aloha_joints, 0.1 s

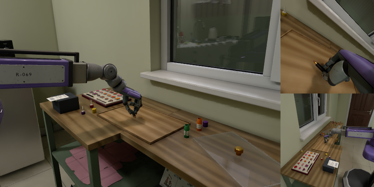R joints -9 82 38 -11 -46 18, 668 91 53, 0 0 -100, 100 -7 0, 7, tips 16 37 122, 23 61 123, 7 58 123, -8 29 70, -17 31 62. Torso joints 585. Base. Camera 307 -787 429, 40 87 -29, 90 -43 -3
[-0.163, 1.434, 0.038, -0.190, -0.811, 0.318, 0.07, 0.016, 0.037, 0.122, 0.023, 0.061, 0.123, 0.007, 0.058, 0.123, -0.008, 0.029, 0.070, -0.017, 0.031, 0.062, 0.585, 0.000, 0.000, 0.000]

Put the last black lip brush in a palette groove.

[-0.245, 1.461, 0.036, -0.215, -0.847, 0.362, 0.00, 0.015, 0.043, 0.120, 0.023, 0.059, 0.123, 0.006, 0.053, 0.121, -0.008, 0.029, 0.067, -0.016, 0.031, 0.062, 0.584, 0.000, 0.000, 0.000]
